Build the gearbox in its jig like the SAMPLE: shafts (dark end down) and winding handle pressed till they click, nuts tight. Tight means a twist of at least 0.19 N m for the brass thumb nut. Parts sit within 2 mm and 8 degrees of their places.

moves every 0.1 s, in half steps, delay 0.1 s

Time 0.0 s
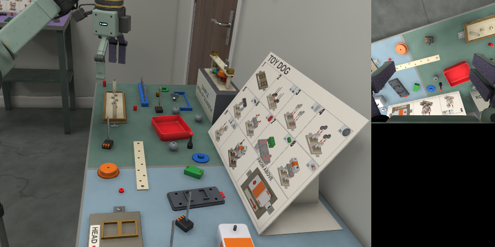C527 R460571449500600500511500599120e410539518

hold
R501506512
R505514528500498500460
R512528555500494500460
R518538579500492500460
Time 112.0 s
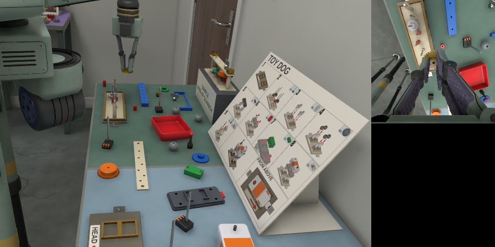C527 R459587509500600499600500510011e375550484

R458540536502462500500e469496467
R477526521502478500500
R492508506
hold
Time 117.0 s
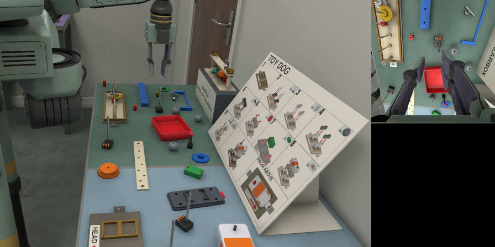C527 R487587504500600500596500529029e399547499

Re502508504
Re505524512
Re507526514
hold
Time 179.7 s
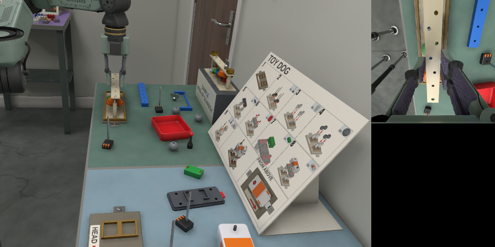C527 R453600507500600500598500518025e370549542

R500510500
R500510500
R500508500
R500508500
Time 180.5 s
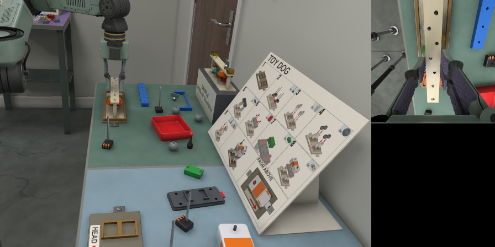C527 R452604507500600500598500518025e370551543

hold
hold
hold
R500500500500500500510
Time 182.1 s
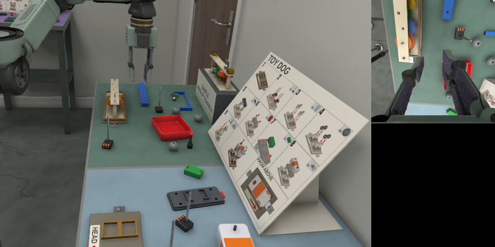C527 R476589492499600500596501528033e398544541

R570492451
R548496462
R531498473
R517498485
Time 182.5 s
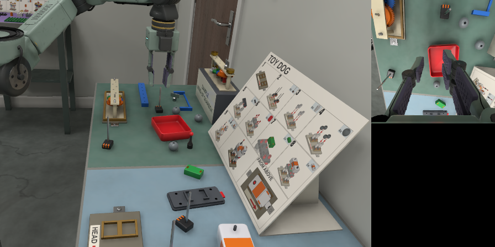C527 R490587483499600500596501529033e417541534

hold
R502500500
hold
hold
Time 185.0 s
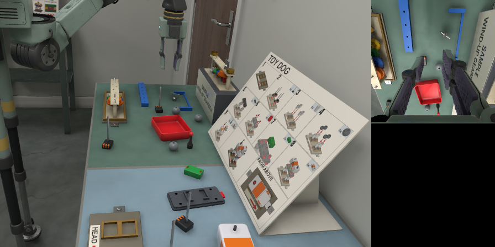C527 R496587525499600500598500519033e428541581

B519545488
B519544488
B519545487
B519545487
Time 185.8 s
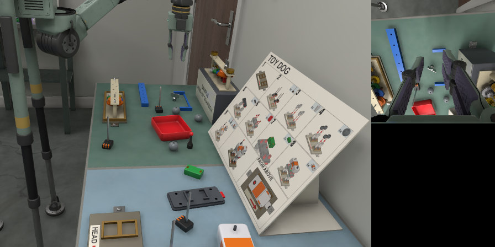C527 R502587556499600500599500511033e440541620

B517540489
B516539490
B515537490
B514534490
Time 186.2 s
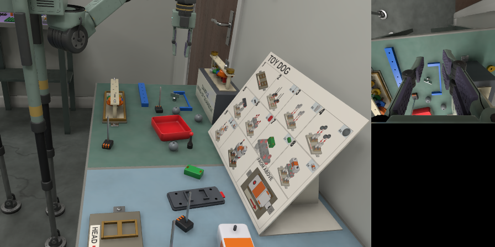C527 R505587569499600500600501508033e445541635

B514532491
B513530492
B512527492
B510525493
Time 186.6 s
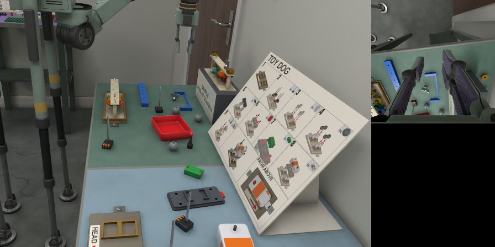C527 R508587579499600500600501505033e450541647

B509522494
B508520495
B507517495
B506514496
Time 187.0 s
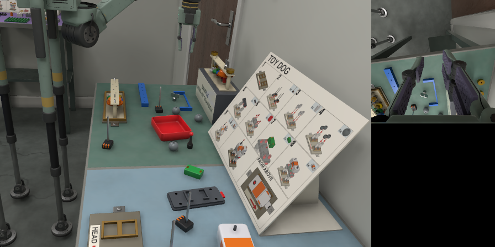C527 R510587586499600500600501504033e453541654

B504510497
B503507498
B502504499
hold
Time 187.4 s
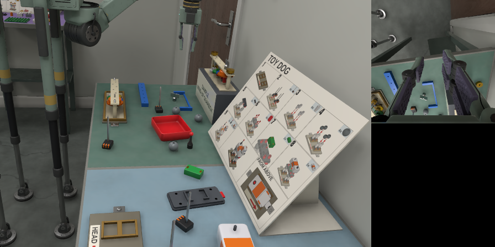C527 R511587588499600500600501503033e454541657

hold
hold
hold
R515494489500498498500e520512491
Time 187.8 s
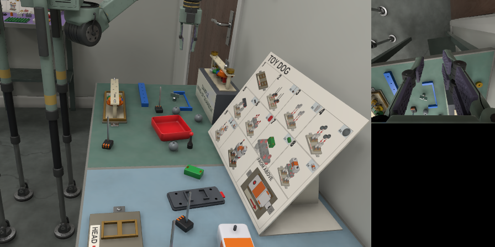C527 R511587588499600500600501503033e454541657

R533488475500496496500e541522480
R556484458500496494500e552510458
R572480447502494494500e555492436
R583478438500492492500
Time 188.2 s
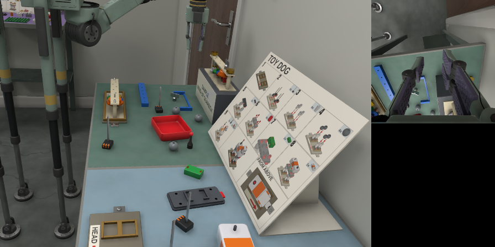C527 R522584580502600501600497506033e465543649

R593478432500492490500
R593482432500492492500
R593486428500492492500
R590498424500492490500
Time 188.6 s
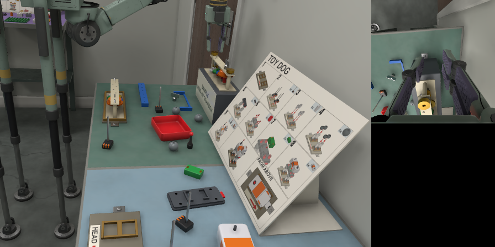C527 R542580565507600501599493513033e477541628

R582510420500492490500
R566528417500492490500
R548546416
R533556425
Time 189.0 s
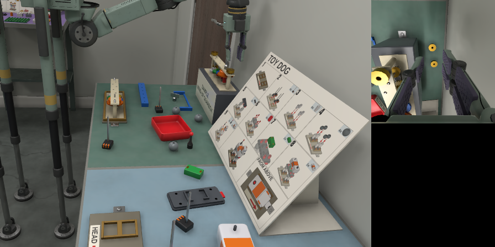C527 R556585548511599502598489517033e485546607

R521558437498500500500
R512552449498502506500
R508544460498504510500
R503530474498504508500
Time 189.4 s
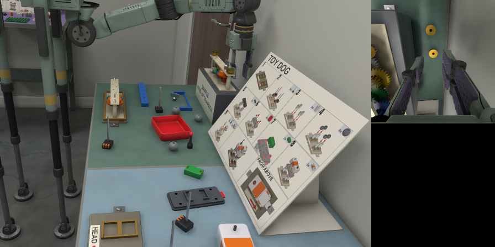C527 R559597536507600501598493516033e489553595

R501520484500504506500
hold
hold
R500500500
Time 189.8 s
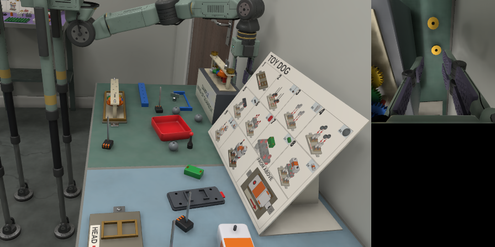C527 R559599534504600501599496515033e490555591

hold
R502504500
R504520500
R508538498
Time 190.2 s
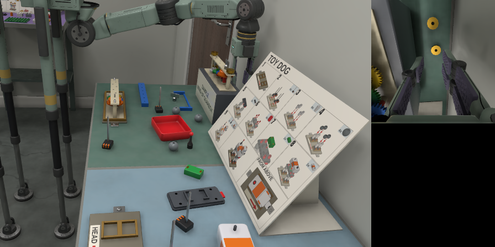C527 R560601534504600501599496515033e490556592

R512550499
R512554499500502500500
R510552500
R504546500
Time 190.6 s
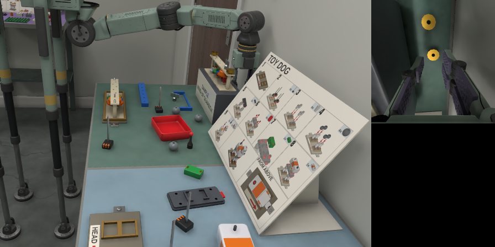C527 R562612534504600501599496514033e492561592

R502538500
R500526500
R500514500
R500504500500500498467
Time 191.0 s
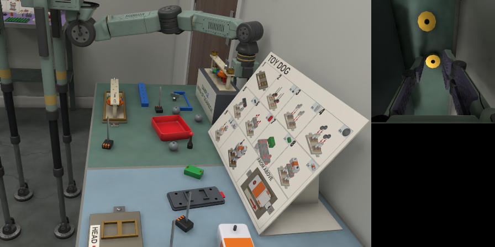C527 R562618534504600501599496514033e492564593

hold
R500498502
hold
hold
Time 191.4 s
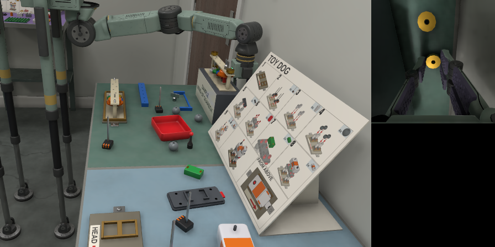C527 R562618534505600501599495514025e492564594

hold
hold
hold
R500496500
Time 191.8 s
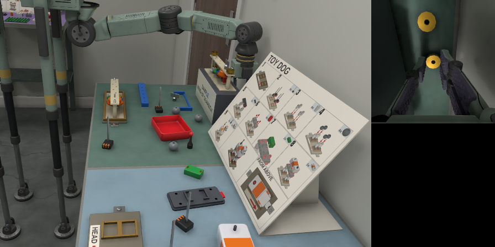C527 R562618534505600501599495514024e492564594

R500482500
R498466502
R496456508
R493454516
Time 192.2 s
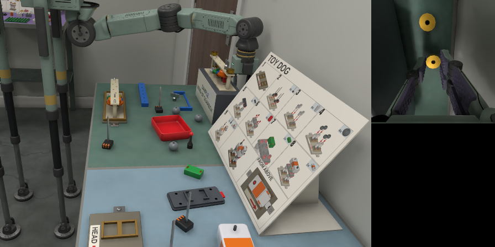C527 R562613534505600501599495514024e492562593

R491454524500502502500
R489452528
R484450535500502500500
R478450543500504500500
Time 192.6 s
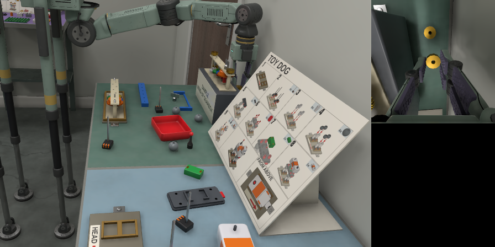C527 R559602541505600501599495512024e490555599

R476448549
R476452549500504502500
R474456551500504502500
R472454555500506502500
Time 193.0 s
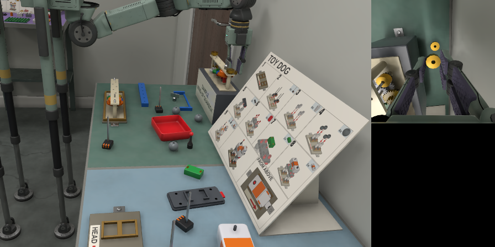C527 R554591551505600501599495509024e486549611

R461446568500508502500e473476567
R450438580500510502500
R442436587500512502500
R434440581500516502500
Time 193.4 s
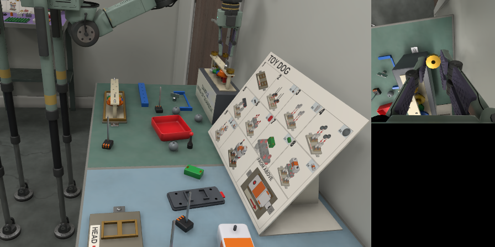C527 R545580565505600500600495503024e481544623

R419444566500522502500
R408454544500530504500
R402474500500536504500
R406496458500538504500e487502517
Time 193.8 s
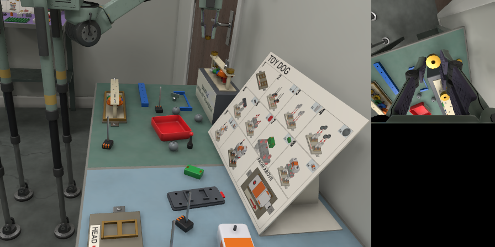C527 R524569576504600498598495481024e466538642

R413510432502538502500e506506498
R416518420500538502500
R418522418498538502500
R416524420498536502500
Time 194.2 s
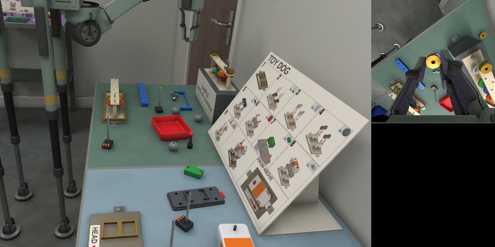C527 R506572561504600498589496454024e468538640

R411524422500536502500
R407522426500538502500e536520462
R403520432498538502500e546536460
R403518442498538502500e536524460
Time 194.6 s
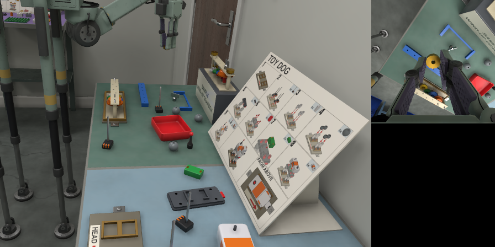C527 R486577545503600497573496432024e475541633

R396518447500538502500e524506457
R392520451500538500500e520500455
R394524457498536500500e518498453
R394530461498536502500e516498449
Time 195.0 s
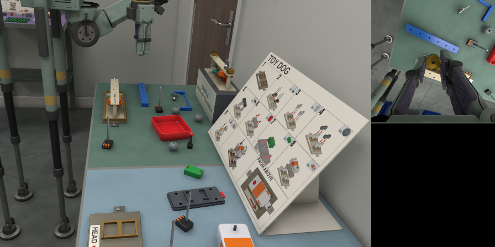C527 R466581536503600497554496416024e478542626

R407536470500532502500e527518443
R421544476500528502500e537538440
R449550486498518502500e528536459
R470552491498510502500e515524481
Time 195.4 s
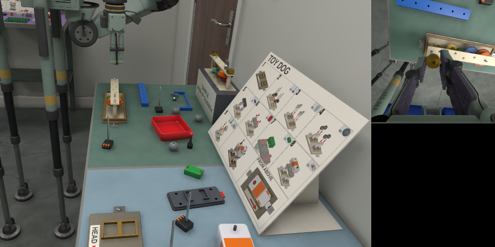C527 R447591530502600496533496406024e485546612

R488540495e506514492
R496526500e504510500
R500514500500500500500e502506500
Re502504498
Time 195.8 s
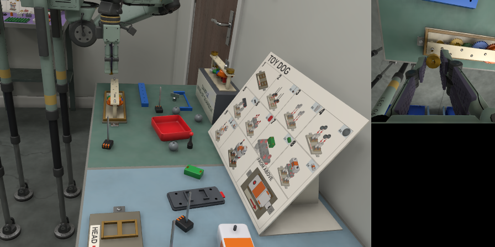C527 R445597529501600496531496405024e486548611

hold
hold
R506502502
R512506505
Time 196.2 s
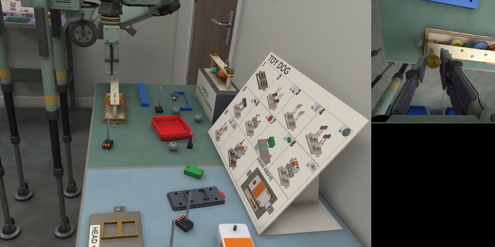C527 R445597529501600496531496405024e486549611

R514508507
R510506504
R506508502
R502512500500500498500
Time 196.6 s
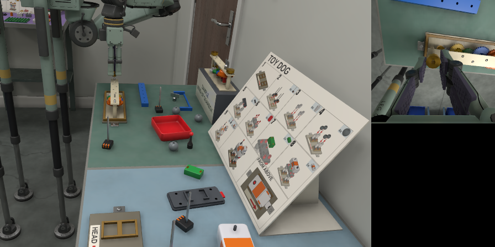C527 R448599530501600496531496405024e486550613

R500512500
R500510500500508500500
R500506500500548500500
R500502500500592500500e525560485
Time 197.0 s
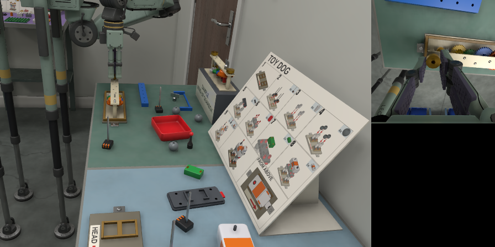C527 R448601530501600496517496402024e488553613

R502500500500614500500e521556483
R502500500500618500500e512536491
R502500500500618500500e502508498
R502500500500618500500e496490502
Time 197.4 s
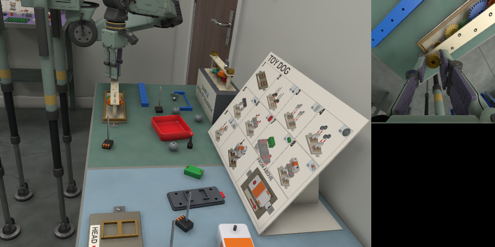C527 R448602530497600496435495424024e490561611

R502500500500616500500e498492500
R500500500500618500500e500498490
R500500498500616498500e501494488
R500500498500616498500e499490488
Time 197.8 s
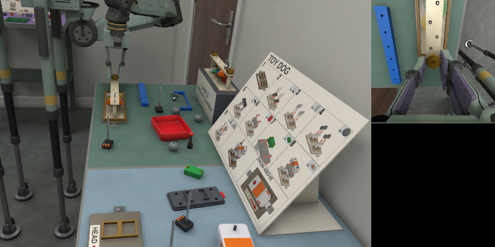C527 R448602530496600500400496500024e490560609

R502500498500618500500e496486490
R502500498500616500500e499492488
R500500498500618500500e499490488
R500500498500620498500e496486490
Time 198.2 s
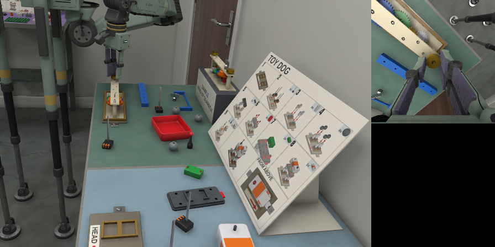C527 R448602530497600504437495578024e490558607

R498500498500616500500e499492488
R498500498500618500500e500496490
R498500498500618500500e500498492
R498500498500618500500e502502494
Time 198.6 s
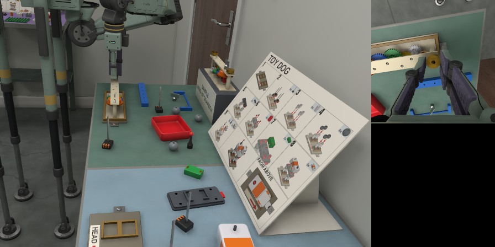C527 R448602530501600505520495598024e490557605

R500500500500616500500e500500500
R500500500500620500500e498494506
R498500500500618500500e500500506
R498500500500618500500e500500506
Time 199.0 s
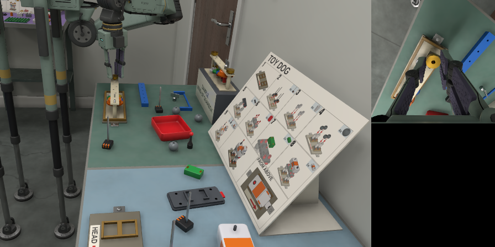C527 R448602530504600502588496547024e490557606

R498500500500618500500e506522498
R500500500500610498500
R500500500500568500500
R500500500500524500500
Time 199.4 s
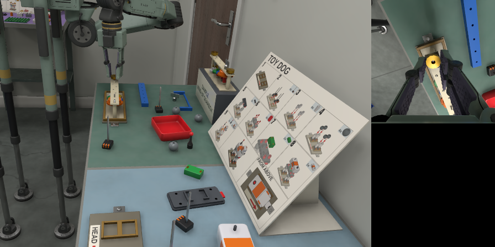C527 R448602530504600499597495477024e492563605

hold
hold
R500500500500500500510
R500500500500500500506
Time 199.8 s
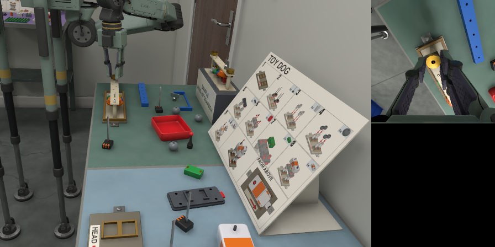C527 R448602530505600499597495475025e492564605

hold
hold
R500500500500492500500
R500502500500452502500
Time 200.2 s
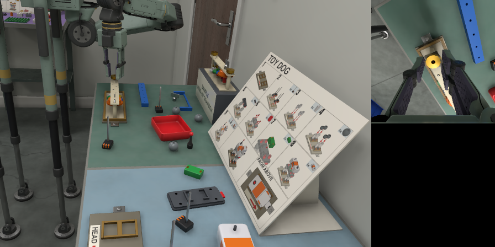C527 R448602530505600499597495477030e492563605

R502502500500408502500
R502500500500386502500
R500500500500384502500e475434525
R502500500498386502500e479454521
